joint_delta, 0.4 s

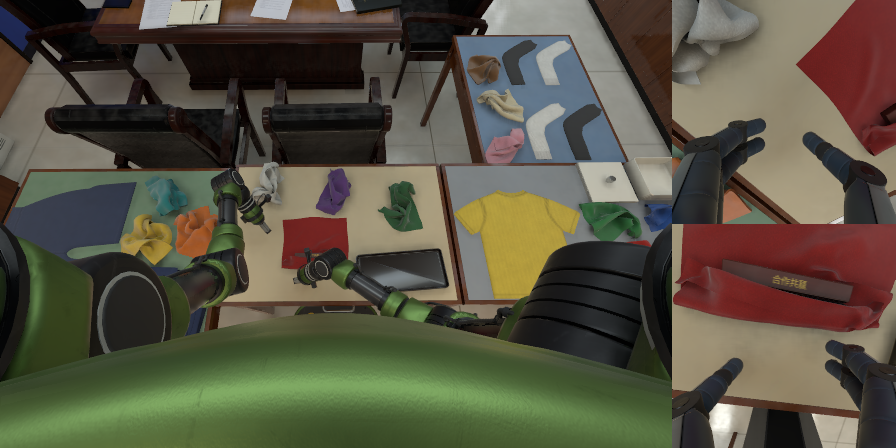R joints -52 -8 79 35 -50 106, 268 77 823, 11 -3 -99, 28 -96 6, 89, tips 0 -54 145, 12 53 147, -12 53 147. L joints 15 13 59 20 -107 31, 456 282 852, 0 0 -100, -71 -71 0, 40, tips 0 29 146, 12 -28 147, -12 -28 147. Torso joints 828. Base. Head 0 69. Camera 89 1 1808, 36 0 -93, 0 -100 0

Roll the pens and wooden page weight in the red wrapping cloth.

R520511474523566619501t500500501i500500500m500500500 L500500500500500500501t500500500i500500500m500500500
